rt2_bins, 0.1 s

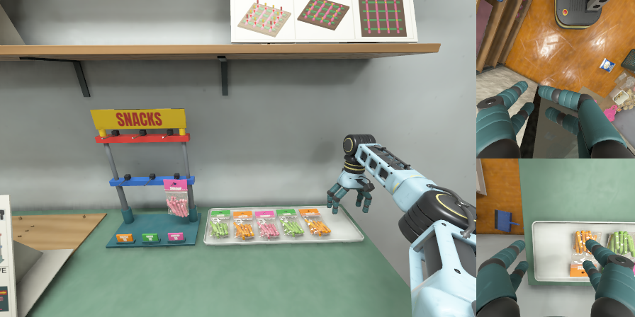R 368 -677 117, -9 6 -99, 52 86 0, 88, tips 18 -53 131, 19 52 132, -19 52 132, -19 -52 131. L 298 516 211, -9 0 -100, -100 1 9, 18, tips 19 -15 116, 19 -49 131, -19 -43 131, -19 -7 118. Base. Head -34 24. Camera 124 -61 548, 76 -51 -41, -56 -83 -1

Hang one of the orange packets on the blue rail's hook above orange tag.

0 129 129 129 128 128 128 53 128 128 128 128 128 128 128 128 128 128 128 128 129 129 127 127 128 128 214 128 128 128 128 128 128 128 128 128 128 128 128 138 143 128 128 128
